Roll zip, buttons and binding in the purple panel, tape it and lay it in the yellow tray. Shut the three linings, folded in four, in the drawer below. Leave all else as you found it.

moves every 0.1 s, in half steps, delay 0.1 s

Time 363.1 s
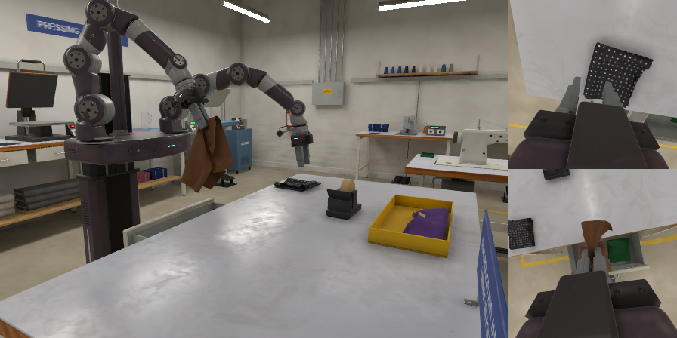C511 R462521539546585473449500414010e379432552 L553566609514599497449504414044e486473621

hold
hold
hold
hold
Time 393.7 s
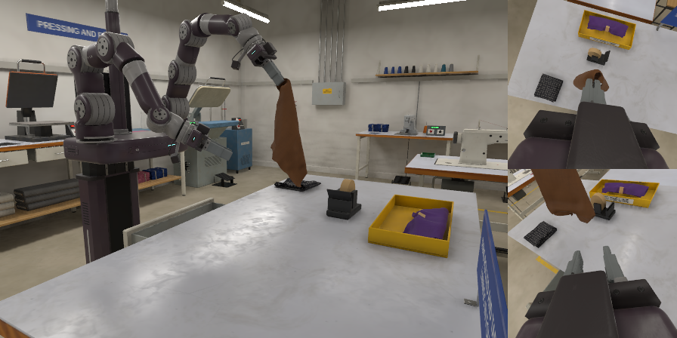C511 R483541516588547511512500401040e395461533 L523486538557579477460503409002e443437603

R500498504 L497498502485478509500
R502500503 L497498502486478511500
L497498502486480511500
L498498501490488506500
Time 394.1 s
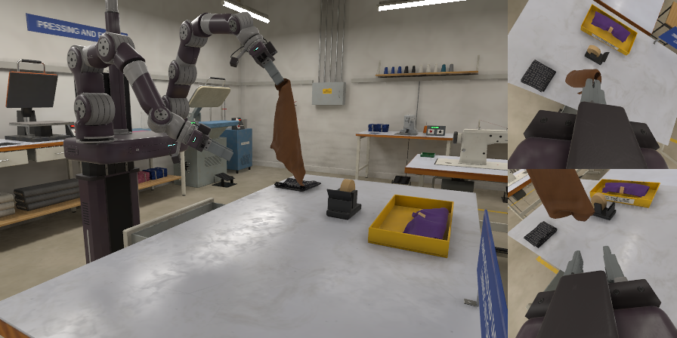C511 R484541516588547511512500401040e395461533 L523486538555581477476489403002e443437602

hold
L498498504
hold
hold
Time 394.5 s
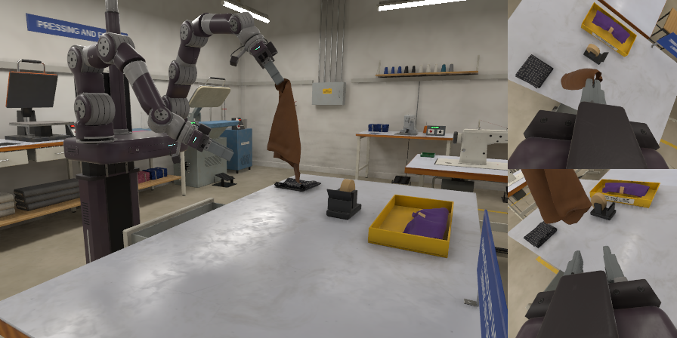C511 R484541516588547511512500401040e395461533 L523486538554581477480485403002e443437602

hold
hold
hold
hold
